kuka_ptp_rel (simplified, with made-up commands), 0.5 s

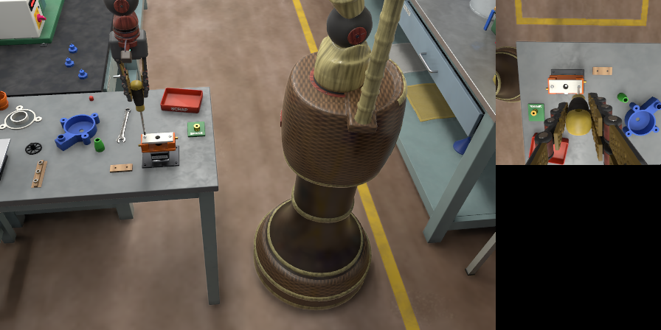R joints -18 18 25 83 1 53 93, 620 200 1134, 1 2 -100, 97 25 2, 31. Torso joints 338. Base. Camera 232 1213 1974, 5 -67 -74, -100 -9 2

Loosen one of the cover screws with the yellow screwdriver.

PTP_REL {A1 -0.04, A2 0.43, A3 0.84, A4 0.28, A5 -0.44, A6 -2.44, A7 35.23}
GRIP(0.3)
